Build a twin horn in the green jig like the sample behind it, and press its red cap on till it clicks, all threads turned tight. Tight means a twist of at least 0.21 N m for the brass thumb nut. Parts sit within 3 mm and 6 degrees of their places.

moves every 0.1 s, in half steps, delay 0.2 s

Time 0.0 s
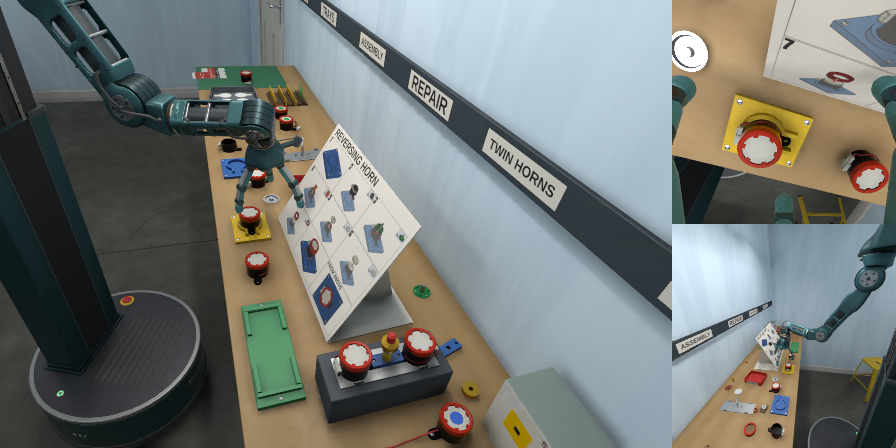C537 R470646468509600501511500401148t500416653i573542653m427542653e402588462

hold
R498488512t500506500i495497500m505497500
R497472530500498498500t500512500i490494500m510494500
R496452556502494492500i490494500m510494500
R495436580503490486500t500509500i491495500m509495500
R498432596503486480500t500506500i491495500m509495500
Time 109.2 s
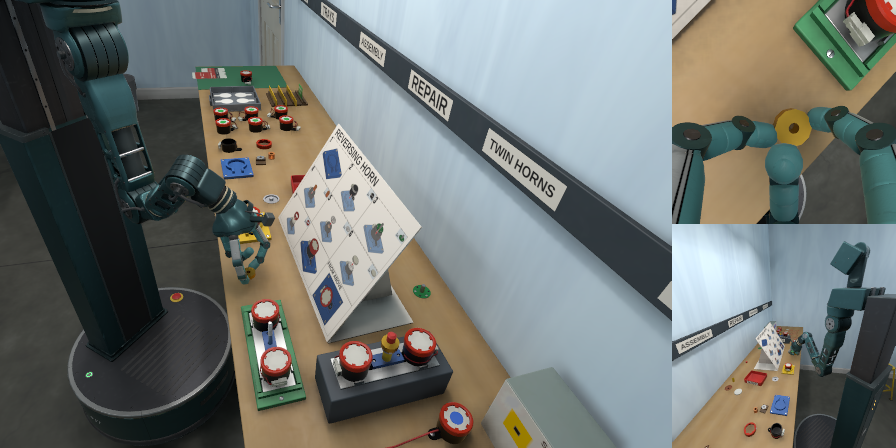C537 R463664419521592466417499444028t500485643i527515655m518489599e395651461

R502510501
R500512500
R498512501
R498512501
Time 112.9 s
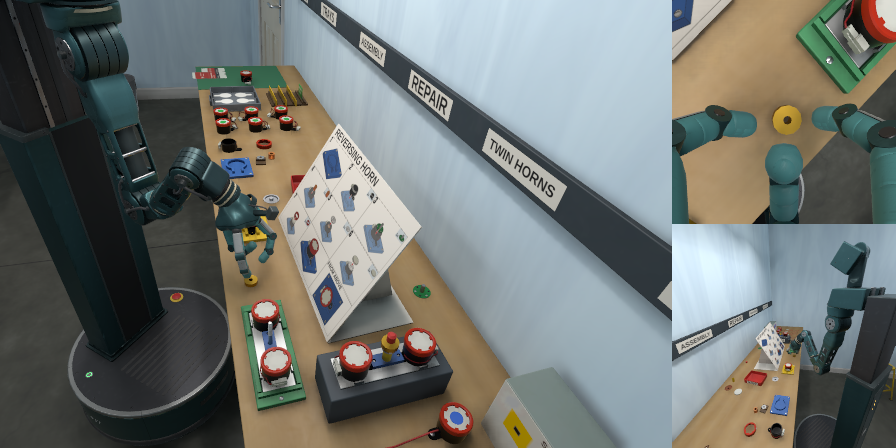C537 R465657421525593472418504443043t500467644i530517652m518489599e399650457

R513416548540482480500
R513420563537478485500
R514426575533474490500
R515432585529472493500
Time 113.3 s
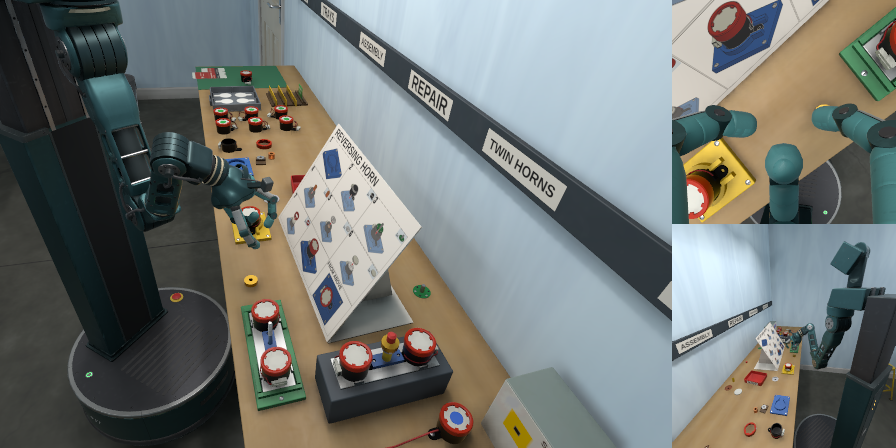C537 R468642430539592498427530439043t500467644i530517652m518489599e404647449

R516444593522470497500
R517452599516466499500
R520462602511464501500
R522472606507464502500
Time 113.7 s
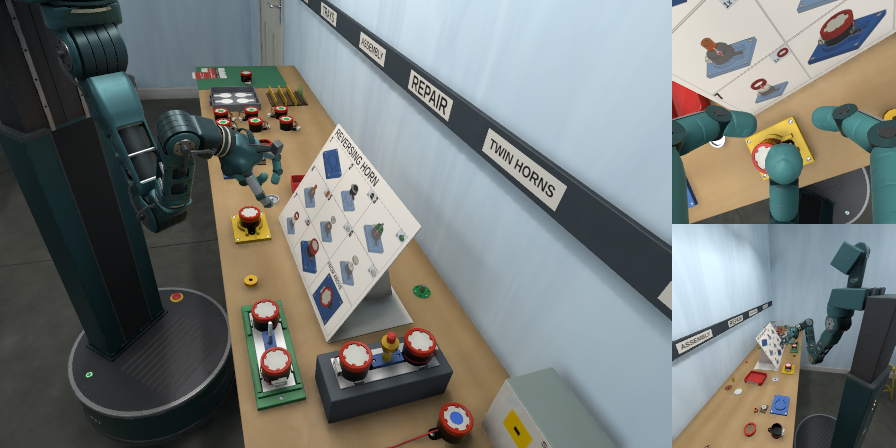C537 R471628449540589524442544431043t500467644i530517652m518489599e412643444

R523482604503466503500
R526488599501468502500
R529496596500468500500
R532502591498468499500
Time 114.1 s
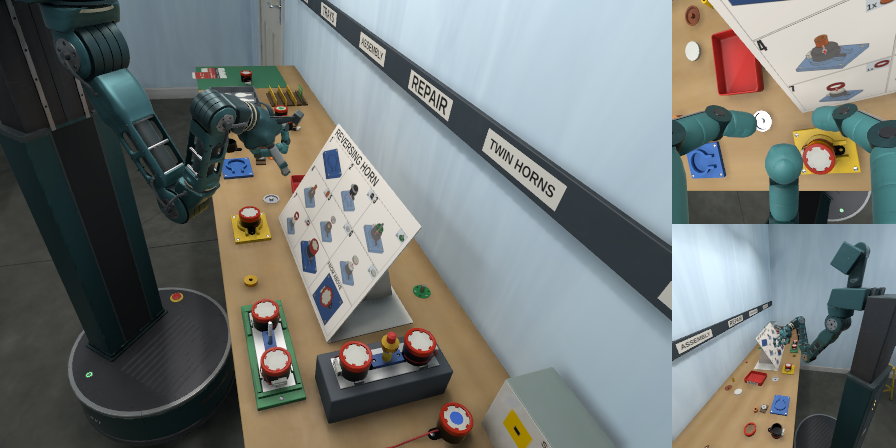C537 R476622475528588537464546419043t500467644i530517652m518489599e427638451

R535506588494470495500
R539510587494470493500
R544516585491472490500
R552522583490472486500
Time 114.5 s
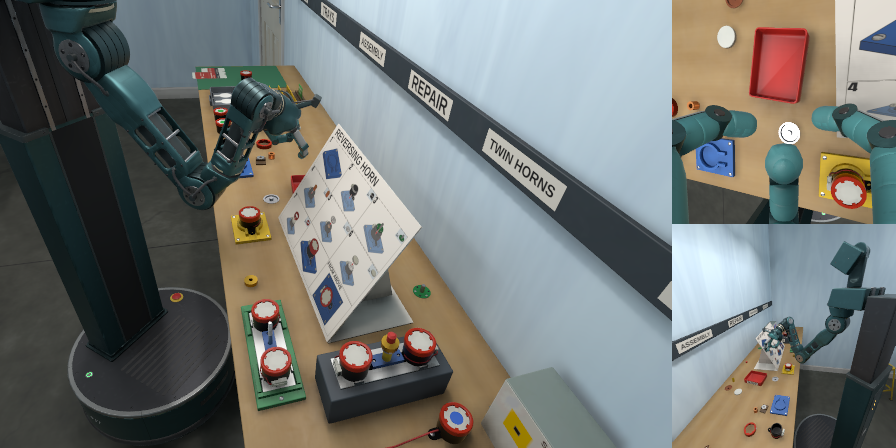C537 R484623495521589539485543411043t500467644i530517652m518489599e434635462

R558526581487470483500
R562530580484468480500
R567534576480466475500
R570538573477464471500
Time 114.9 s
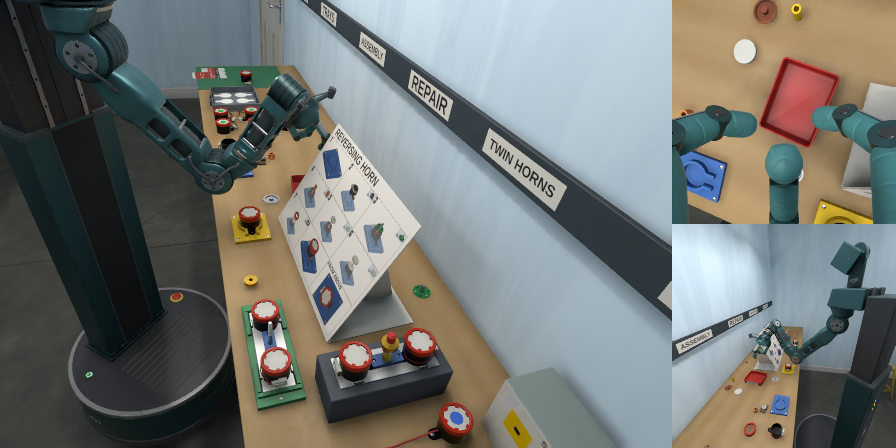C537 R496629513522591535510533406043t500467644i530517652m518489599e440631473

R572540566472462471500
R572540558469458467500
R569540550464454465500
R565540543460452464500
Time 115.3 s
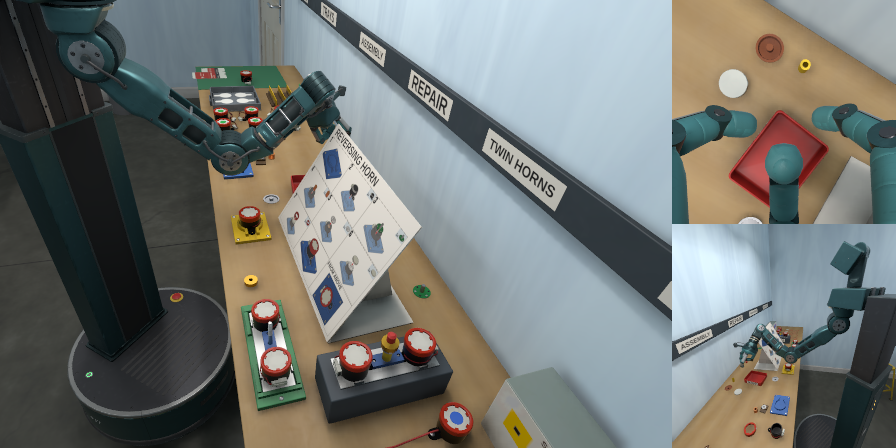C537 R509637526531592526538513408043t500467644i530517652m518489599e445625482

R560538534454448464500
R555534523448444466500
R546528513443440469500
R537524504439436470500
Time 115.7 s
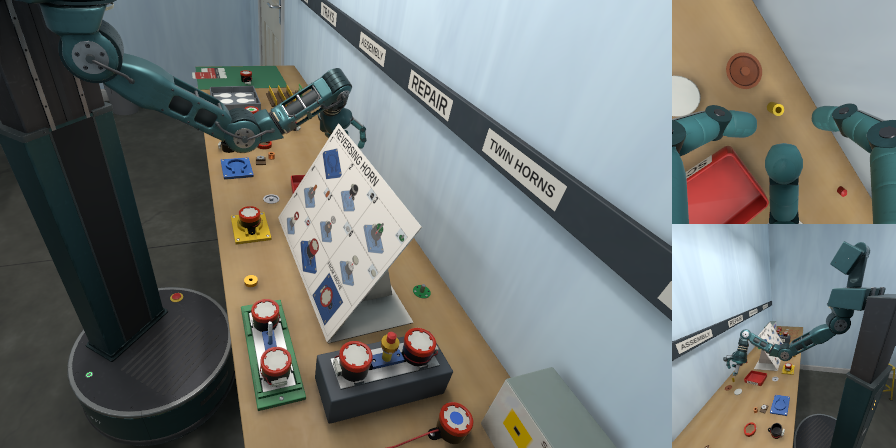C537 R525646535549587510571467437043t500467644i530517652m518489599e451613496

R527518494434434474500
R521512487429434480500
R515508481429436486500
R512506471428438490500
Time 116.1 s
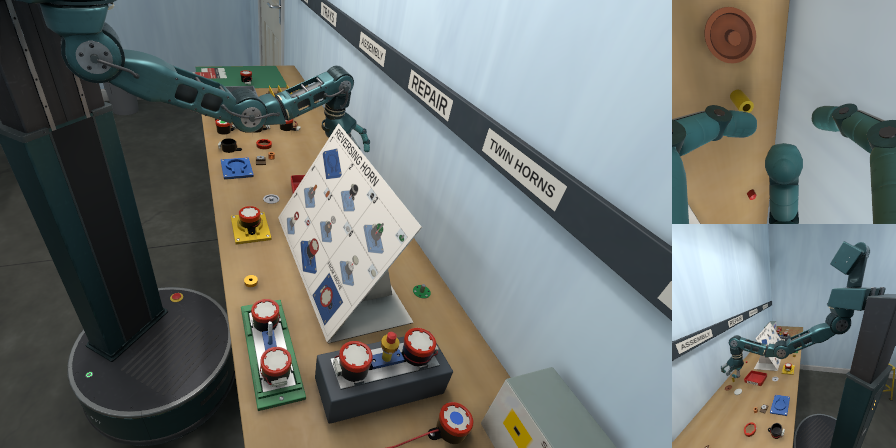C537 R531650535561579499578439491043t500467644i530517652m518489599e452606503

R510504464428440497500
R509502460427440501500
R509502453429442507500
R508502450430442511500
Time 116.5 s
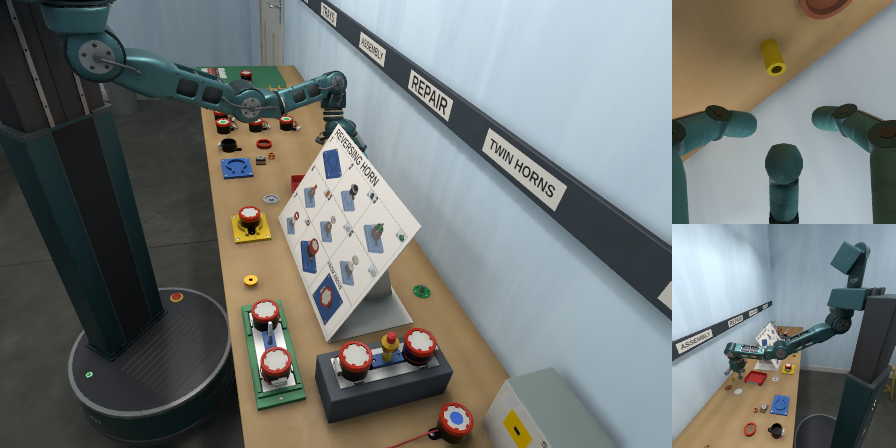C537 R534651528569572489560453565043t500467644i530517652m518489599e449604510

R509502445434442516500
R509502441437444519500
R514502435439446525500
R516502435442446528500
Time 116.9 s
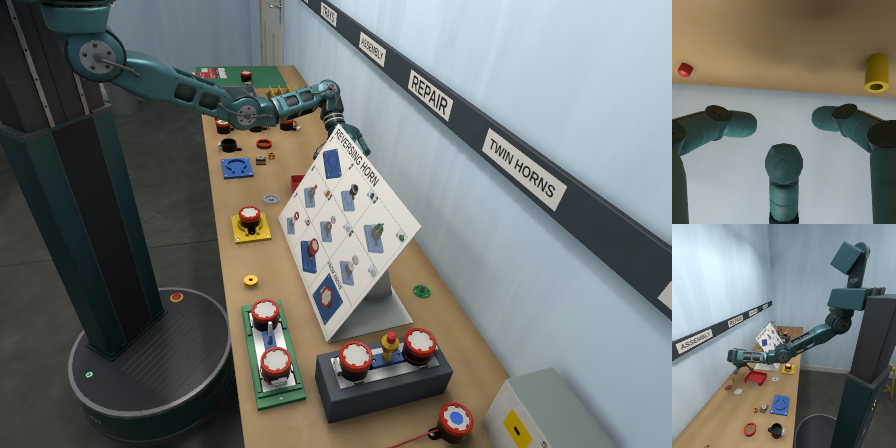C537 R536652516567573483525499597043t500467644i530517652m518489599e446611508

R517504432447446533500
R519506432450446536500
R522504429455446539500
R524504428460446541500
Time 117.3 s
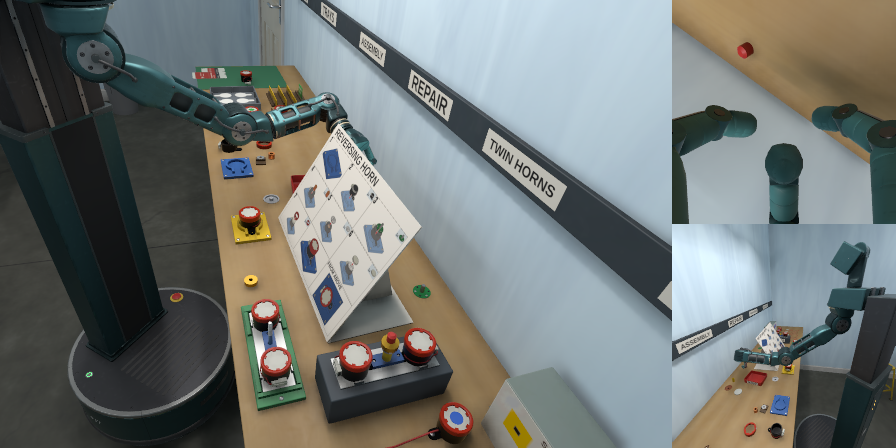C537 R539653502556580478480539590043t500467644i530517652m518489599e445617501

R525506432468450539500
R525506438474456537500
R519504452481468529500
R512502469489478520500
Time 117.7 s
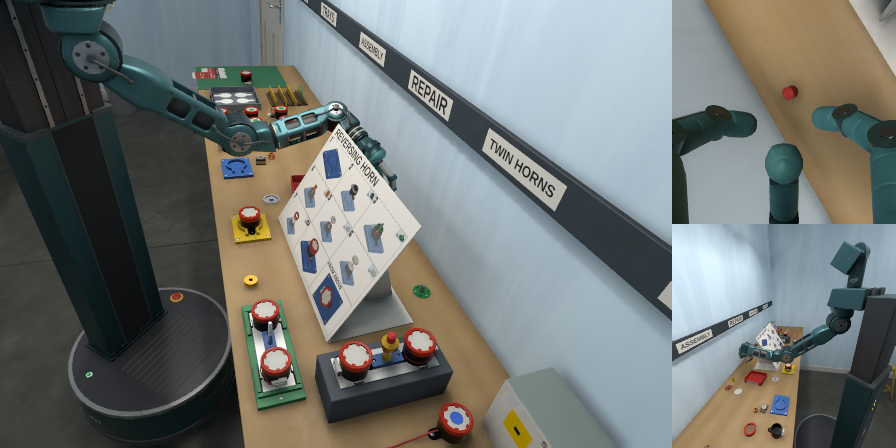C537 R545654487539588474438546563043t500467644i530517652m518489599e449618492

R506502486497488509500
hold
hold
R498500501
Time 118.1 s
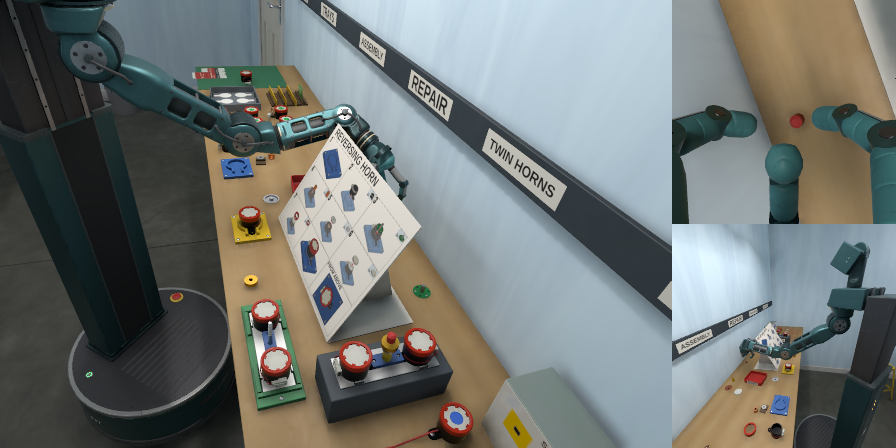C537 R546655483534590474428543554043t500467644i530517652m518489599e451616489

hold
Rt500508499i497498501m499501505
Rt500506501m498501506
Rt500506501m498501506
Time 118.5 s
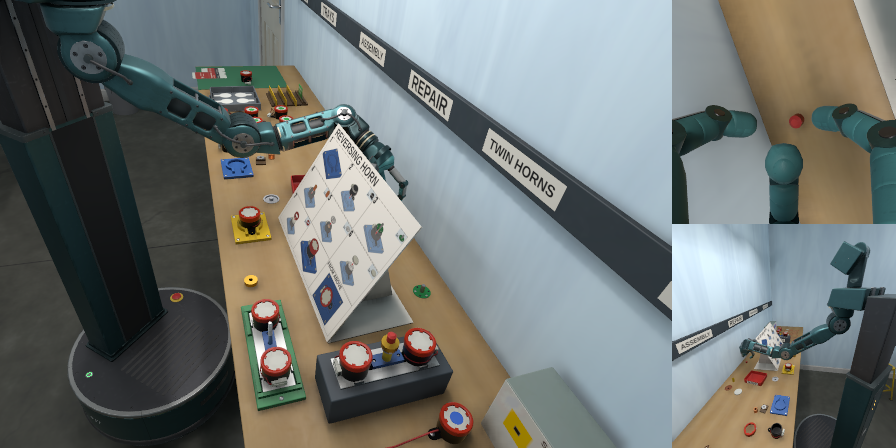C537 R546655483534590474428543554042t500468644i530517653m518489600e451617489

Rt500506501i496497500m498501506
Rt500507500i495497500m497501506
Rt500507499m497502506
Rt500507499i495497499m497502506
